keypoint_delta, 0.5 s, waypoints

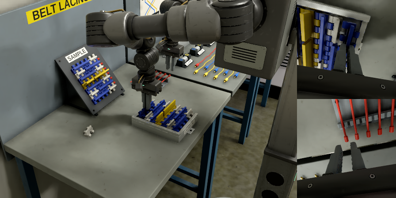R 107 748 1451, 0 100 0, -85 0 53, 18. L -8 748 1117, 0 100 0, -85 0 53, 5. Base. Camera 815, 0 54 84, 100 0 0

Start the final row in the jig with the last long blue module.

R500500500 L500512499504500496496500502 B500500500
